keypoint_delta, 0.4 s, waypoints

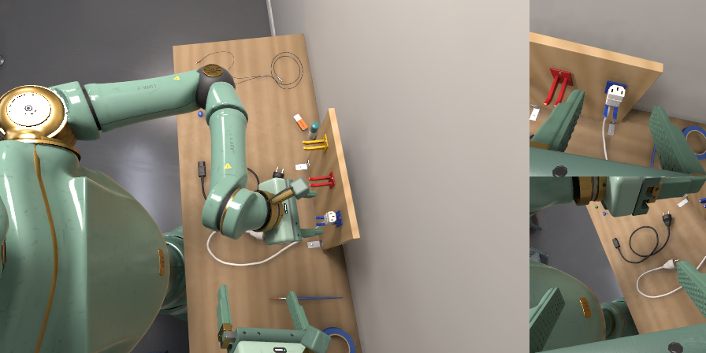R -3 572 -41, -19 68 71, 92 37 -11, 110. L 102 652 111, 72 69 10, 13 0 -99, 64. Camera 1075, 1 96 27, 100 -1 0

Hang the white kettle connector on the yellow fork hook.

R500500500 L551570504496501525504501473
